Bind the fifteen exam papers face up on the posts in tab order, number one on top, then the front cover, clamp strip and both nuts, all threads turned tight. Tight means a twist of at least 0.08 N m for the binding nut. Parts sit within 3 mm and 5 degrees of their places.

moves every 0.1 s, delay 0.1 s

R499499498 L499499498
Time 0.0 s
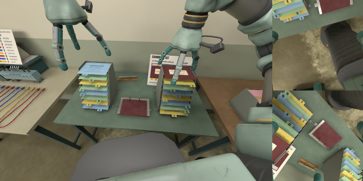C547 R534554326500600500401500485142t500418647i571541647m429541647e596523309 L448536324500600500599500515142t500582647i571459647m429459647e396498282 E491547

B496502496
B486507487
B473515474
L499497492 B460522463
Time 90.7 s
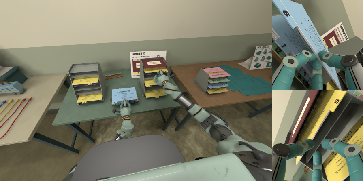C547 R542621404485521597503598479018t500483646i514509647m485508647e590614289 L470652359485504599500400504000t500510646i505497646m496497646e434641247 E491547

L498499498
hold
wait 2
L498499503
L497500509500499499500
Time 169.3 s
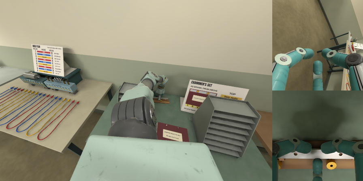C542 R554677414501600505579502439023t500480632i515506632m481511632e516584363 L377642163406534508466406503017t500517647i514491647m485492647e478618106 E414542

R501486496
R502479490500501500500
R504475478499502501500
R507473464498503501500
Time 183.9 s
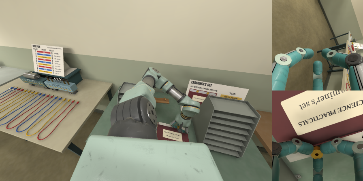C542 R569660323501600500468500595015t500483631i514505631m487508632e518578365 L377642163406534508466406503017t500517647i514491647m485492647e478618106 E414542

R501499499500576500500i494500498m505494496
R501499499500576500500
R501499498500576500500
R501499498501576500500
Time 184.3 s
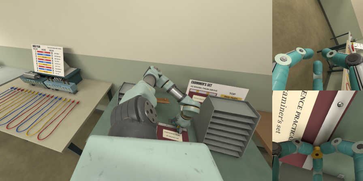C542 R569660323500600499548501588015t500484631i514506631m487508632e519576365 L377642163406534508466406503017t500517647i514491647m485492647e478618106 E414542

R501499498501576500500e503500499
R500499498500576500500
R500499498500576500500
R500499498500576500500
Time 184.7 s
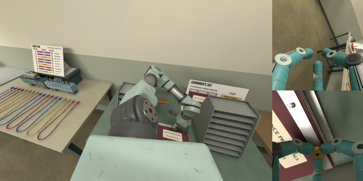C542 R570660323500600500597500525015t500484631i514506632m487508632e520575365 L377642163406534508466406503017t500517647i514491647m485492647e478618106 E414542

R500499498500576500500
R499499498500576500500t500503499i493499497m505494496
R499499498501576500500
R499499498501576500500
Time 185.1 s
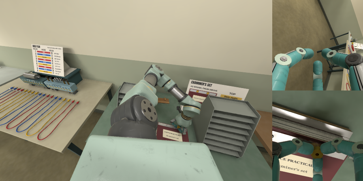C542 R570660322500600500589500455015t500484631i514506632m487508631e521573365 L377641163406534508466406503017t500517647i514491647m485492647e478618106 E414542

R499499498501576500500
R498499498500576500500e499501500
R498499499500576500500
R498499499500576500500
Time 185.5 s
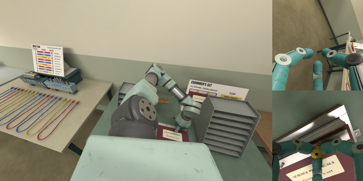C542 R569660322500600500517500401015t500483632i513506632m487507631e522572365 L377641163406534508466406503017t500517647i514491647m485492647e478618106 E414542

R499499500500576500500e499500500
R499499500500576500500
R499499500500576500500
R499499500500576500500i496500498m503496497e498499501
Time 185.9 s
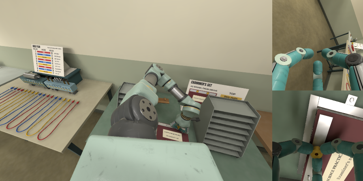C542 R569660322500600500439500421015t500483632i513506632m487507631e522572365 L377642163406534508466406503017t500517647i514491647m485492647e478618106 E414542

R500499500500576500500t500501499i498500499m501499499
R500499500500572500500t500499500i501500500m499500500
R500499500501553500500t500498500i502501500m499501500
R500499500501531500500t500497500i503502500m498501500
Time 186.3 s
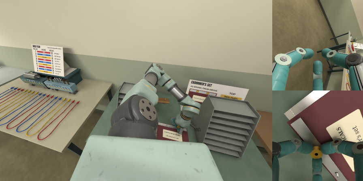C542 R569660322500600500401500489017t500482632i514506632m486507632e522572365 L377642163406534508466406503017t500517647i514491647m485492647e478618106 E414542

Rt500496500i503502500m497502500
R501499499500504500500
Rt500499500i503502500m497502500
hold
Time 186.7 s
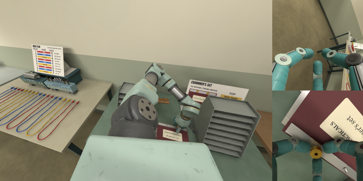C542 R569660323500600500400500507024t500478632i517508632m483509632e522571365 L377642163406534508466406503017t500517647i514491647m485492647e478618106 E414542

Ri502502500
R500499500500488500500m499501501
R500499500500467500500i501501501
R500499500500446500500
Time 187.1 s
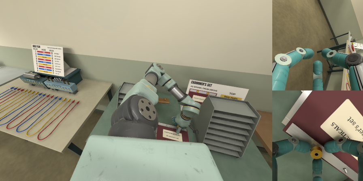C542 R569660323501600500400501505027t500478632i519510632m481510632e522571365 L377642163406534508466406503017t500517647i514491647m485492647e478618106 E414542

R501499500500433500500
R501499499500428500500
R501499499500426500500
R501499499500426500500e497506500
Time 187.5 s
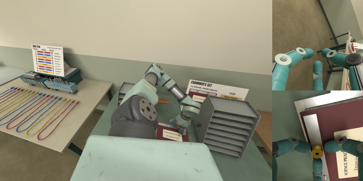C542 R569660323500600500422500437028t500478632i519511633m481510633e522572365 L377642163406534508466406503017t500517647i514491647m485492647e478618106 E414542

R501499500500426500500
R500499500500426500500
R500499500500426500500
R501499499500426500500
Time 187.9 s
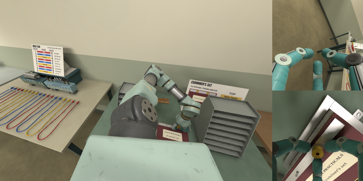C542 R569660323500600500481500402028t500478632i519511633m481510633e521573365 L377642163406534508466406503017t500517647i514491647m485492647e478618106 E414542

R501499499500426500500
R501499499500426500500e497508499
R501499500500426500500
R500500500500426500500
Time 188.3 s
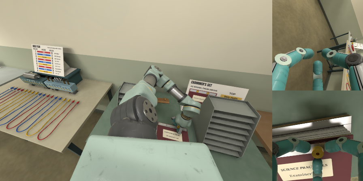C542 R569660323500600500566500425028t500478632i519511633m481511633e520575365 L377642163406534508466406503017t500517647i514491647m485492647e478618106 E414542

R501500500500426500500
R501499499500426500500
R501499499500426500500
R500499499500426500500
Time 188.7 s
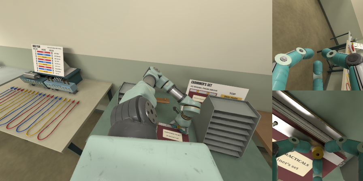C542 R569660323500600500600500495028t500478632i519511633m481511633e519577365 L377641163406534508466406503017t500517647i514491647m485492647e478618106 E414542

R500499499500426500500
R500499499500426500500
R500499500500426500500
R501499500500426500500
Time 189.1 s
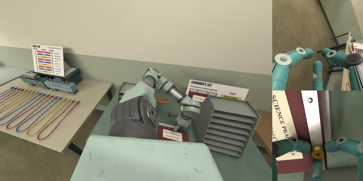C542 R569660323500600500573500568028t500478632i519511633m481511633e518578365 L377641163406534508466406503017t500517647i514491647m485492647e478618106 E414542

R500499500500426500500e499500500
R501499499500426500500
R501499499500426500500e501496501
R501499499500426500500t500505500i495498500m505498500
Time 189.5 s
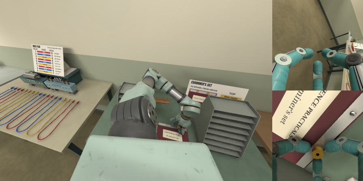C542 R569660323500600500501500600028t500478632i519511633m481511633e518579365 L377642163406534508466406503017t500517647i514491647m485492647e478618106 E414542

R500500500500426500500
R500499500500450500500i495498500m505498500
R500499500500493500500t500504501i495497500m505497500
R500499499500535500500i495497500m505497500
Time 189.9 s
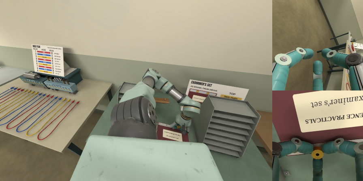C542 R569660323500600500437500577018t500483632i515509633m485509633e518579365 L377642163406534508466406503017t500517647i514491647m485492647e478618106 E414542

R500499499500562500500t500499500i499499499m501499499
R500499499500572500500t500501498i497498497m503498497
R500500499500575500500t500503497i494497495m506496495
R501499499500575500500t500505496i492497495m508494494
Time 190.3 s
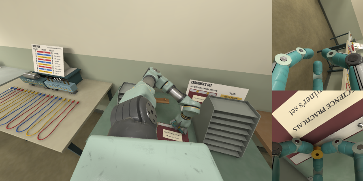C542 R569660323500600500492500600017t500483633i514507633m486509633e519577365 L377642163406534508466406503017t500517647i514491647m485492647e478618106 E414542

R501499499500576500500
R501498499500576500500e502497500
R501498499500576500500
R500498499500576500500
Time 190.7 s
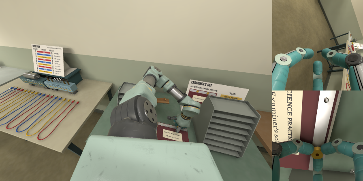C542 R569660323500600500559500580015t500484632i513507632m487508633e520575365 L377642163406534508466406503017t500517647i514491647m485492647e478618106 E414542

R500498499500576500500
R500498499500576500500
R500498499501576500500
R500498499501576500500
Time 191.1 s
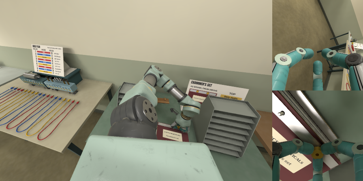C542 R569660323500600499600500501015t500484632i513507632m487508633e520574365 L377642163406534508466406503017t500517647i514491647m485492647e478618106 E414542

R500498499501576500500
R500498499500575500500
R500498499500575500500
R500498499500576500500
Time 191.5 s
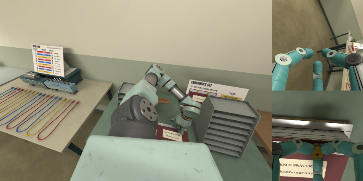C542 R569660323500600500576500435015t500484632i513507632m487508633e522573365 L377642163406534508466406503017t500517647i514491647m485492647e478618106 E414542

R500498499500576500500e499501500
R500498500500576500500
R500498500500576500500
R500498500500576500500e499501500
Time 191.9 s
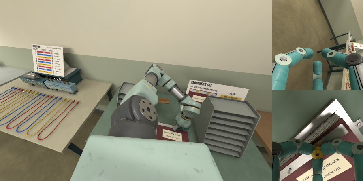C542 R569660323500600500493500400015t500484632i513507632m487508633e522572365 L377642163406534508466406503017t500517647i514491647m485492647e478618106 E414542

R500498500500576500500
R500498500500576500500
R500498500500576500500
R500498500500576499500t500502499i497499498m503497498
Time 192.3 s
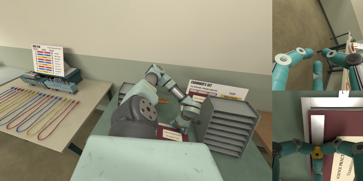C542 R569660323500600500422500437015t500484632i513507632m487508633e522572365 L377642163406534508466406503017t500517647i514491647m485492647e478618106 E414542

R500498500500575499500t500501500i499500500m501500500
R501498500500563500500t500498500i501501500m499501500
R501499499500541500500t500497500i502501500m498501500
Rt500496499i503502499m496501499
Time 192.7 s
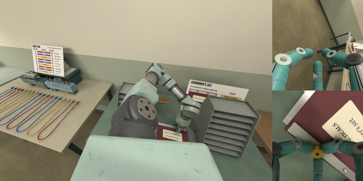C542 R569660323501600500400501509018t500482632i515508633m486509633e523570365 L377642163406534508466406503017t500517647i514491647m485492647e478618106 E414542

R500499499500507500500t500496500i504503499m495502499
hold
hold
R500499500500478500500e497505500
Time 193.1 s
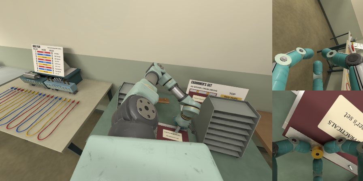C542 R569660323501600500402501520026t500478632i518510632m482511632e523570365 L377642163406534508466406503017t500517647i514491647m485492647e478618106 E414542

R501499499500455500500
R500499499500435500500
R501499499500427500500
R500499500500425500500
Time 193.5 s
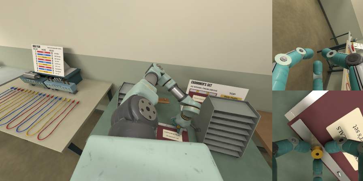C542 R569660323500600500403500474028t500478632i519511632m481511632e522571365 L377642163406534508466406503017t500517647i514491647m485492647e478618106 E414542

R501499500500425500500
R500500500500425500500
R501499499500425500500
R500499499500424500500
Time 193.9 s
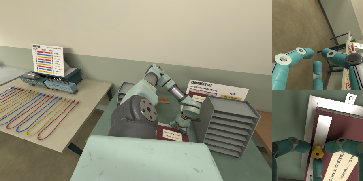C542 R569660323500600500452500412028t500478632i519511632m481511632e522572365 L377642163406534508466406503017t500517647i514491647m485492647e478618106 E414542

R501499499500424500500
R500499500500424500500e496506500
R500499500500425500500
R500499500500425500500
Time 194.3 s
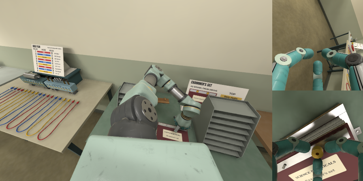C542 R569660323500600500522500403028t500478632i519511632m481511632e521574365 L377642163406534508466406503017t500517647i514491647m485492647e478618106 E414542

R501499499500425500500
R501499499500424500500
R501499499500424500500
R500500499500424500500e496508499
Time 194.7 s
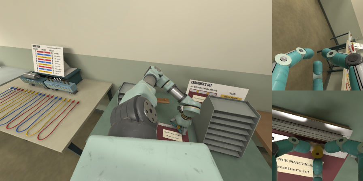C542 R570660323500600500586500450028t500478632i519511632m481511632e520575365 L377642163406534508466406503017t500517647i514491647m485492647e478618106 E414542

R500499499500425500500
R500499499500425500500
R500499500500425500500
R501499500500424500500
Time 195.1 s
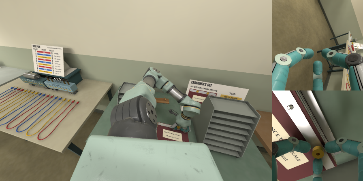C542 R569660323500600500592500538028t500478632i519511632m481511632e519577365 L377642163406534508466406503017t500517647i514491647m485492647e478618106 E414542

R500500500500424500500
R501499500500424500500
R500499499500424500500e500500500
R500499499500425500500
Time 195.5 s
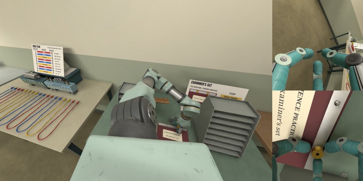C542 R569660323500600500534500594028t500478632i519511632m481511632e518579364 L377642163406534508466406503017t500517647i514491647m485492647e478618106 E414542

R500499499500425500500t500505500i497498500m503498500
R500499500500425500500m504498500
R501499500500432500500t500505500i496498500
R501499500500470500500t500504500i496498500m504498500
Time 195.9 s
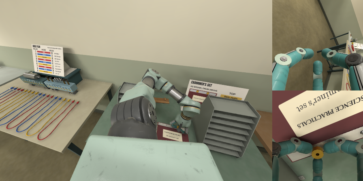C542 R569660323500600500455500589022t500482632i517510632m483510632e518579364 L377642163406534508466406503017t500517647i514491647m485492647e478618106 E414542

R501499499500514500500i496498500m504498500
R500499499500551500500t500498500i496498500m504498500
R500499500500568500500t500500499i499499499m501499499
R500500500500574500500t500502498i497498497m503497497
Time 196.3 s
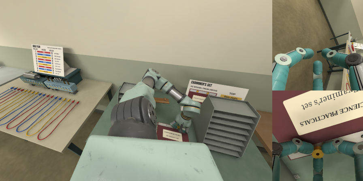C542 R569660323500600500464500593017t500483632i514508633m486509633e518579364 L377642163406534508466406503017t500517647i514491647m485492647e478618106 E414542

R501500499500575500500t500505497i494497495m506496495
R501499499500575500500i493497496
R501499499500576500500m506496496
R501498499500576500500
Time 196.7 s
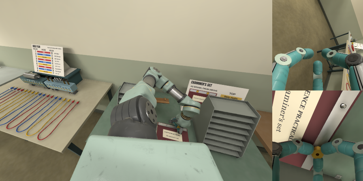C542 R569660323500600500534500594015t500484631i514507631m487509632e519577365 L377642163406534508466406503017t500517647i514491647m485492647e478618106 E414542

R501499499500576500500t500504498
R500498499500576500500
R500498499500576500500
R500498499500576500500
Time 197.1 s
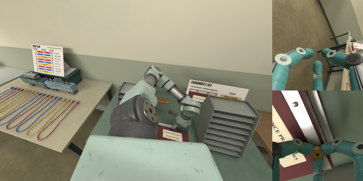C542 R569660323500600500596500530015t500484631i513507632m487509632e520575365 L377642163406534508466406503017t500517647i514491647m485492647e478618106 E414542

R500499499500575500500
R500499499500575500500
R500499499501576500500
R500498499501576500500e502498500
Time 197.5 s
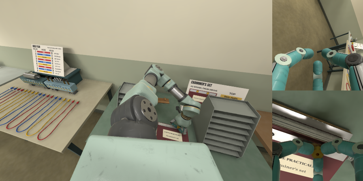C542 R569660323500600500587500451015t500484632i514507632m487509632e521573365 L377642163406534508466406503017t500517647i514491647m485492647e478618106 E414542

R500498499501576500500
R500499499500576500500
R500499499500576500500e499501500
R500498499500576500500
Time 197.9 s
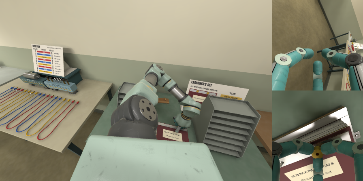C542 R569660323500600500522500403015t500484632i513507632m487509632e522572365 L377641163406534508466406503017t500517647i514491647m485492647e478618106 E414542

R500498499500576500500
R500498499500576500500e499500500
R500499500500576500500
R500499500500575500500
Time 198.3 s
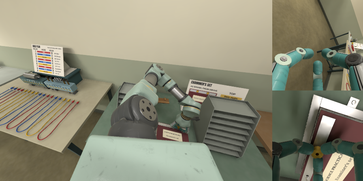C542 R569660323500600500444500417015t500484632i513507632m487508632e522572365 L377642163406534508466406503017t500517647i514491647m485492647e478618106 E414542

R500499500500575500500t500503498i495499497m504497498
R500498500500575500500t500501499i498500499m501499499
R500498500500572500500t500499500i501500500m499500500
R500498500500553500500t500498500i502501500m498501500
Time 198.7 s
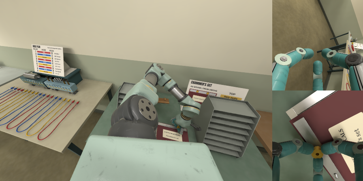C542 R569660323500600500401500484016t500484632i514507632m486509632e522571365 L377642163406534508466406503017t500517647i514491647m485492647e478618106 E414542

R500499500500531500500t500497500i503502500m497502500
Rt500496500i503502500m497502500
hold
R501499499i502502500m498501500
